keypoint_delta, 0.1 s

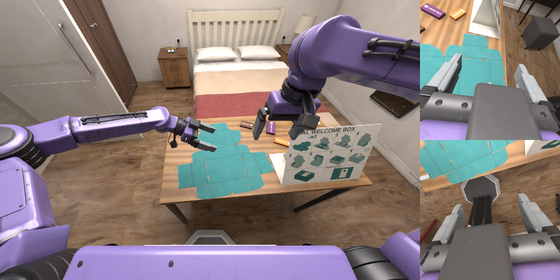R 183 301 257, 0 100 0, 100 0 0, 94. L 9 444 354, 88 47 -3, 2 -10 -99, 94. Base. Head 0 52. Camera 716, 0 79 62, 100 0 0

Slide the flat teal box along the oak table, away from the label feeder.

R500500500 L491530504441552469460566466 B500500500 E500500
